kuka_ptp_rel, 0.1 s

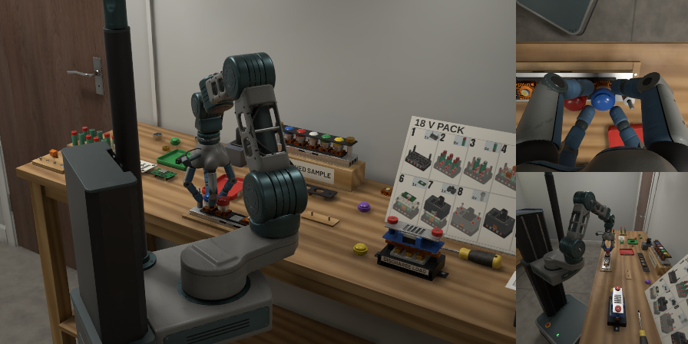R joints -11 -78 21 104 0 54 15, 228 415 70, 0 0 -100, 27 96 0, 41, tips 0 -30 157, 30 0 158, 0 30 157, -30 0 157. Torso joints 588. Base. Camera -407 -1153 875, 41 82 -40, 89 -45 0

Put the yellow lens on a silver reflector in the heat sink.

PTP_REL {A1 -0.05, A2 0.11, A3 -0.46, A4 -0.19, A5 0.00, A6 0.64, A7 -0.07}
GRIP(41.5)
